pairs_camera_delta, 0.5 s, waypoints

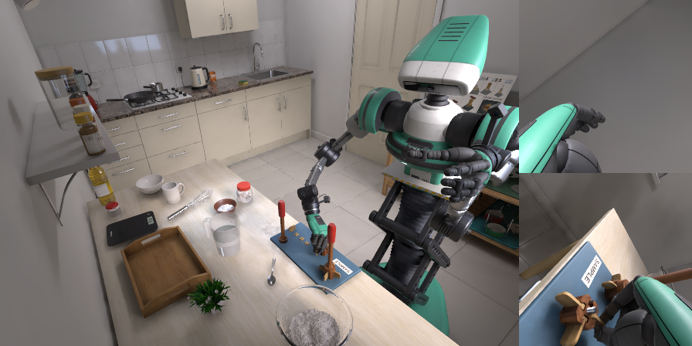R 218 293 1098, -20 95 25, 55 32 -77, 0, tips 15 41 125, 16 56 126, 7 43 69, -10 41 61, -22 40 55. L 313 -16 530, -100 -1 -4, -3 -37 93, 96, tips 15 12 123, 21 -106 124, 4 -106 125, -13 -107 122, -28 -104 102. Base. Camera 855, -8 -87 -49

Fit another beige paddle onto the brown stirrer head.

R: position x=-3 y=-6 z=+12 rotation rx=+1.9 ry=+23.0 rz=+13.3 grip=+1 thumb thumb_x=+1 thumb_y=+5 thumb_z=-1 index index_x=+1 index_y=-6 index_z=-2 middle middle_x=+0 middle_y=+0 middle_z=+1 ring ring_x=+0 ring_y=+0 ring_z=+0 little little_x=+0 little_y=-1 little_z=+1 | L: position x=+1 y=+0 z=+0 rotation rx=+0.3 ry=-0.4 rz=+0.3 | base forward=+0 left=+0 turn_left=+0.0
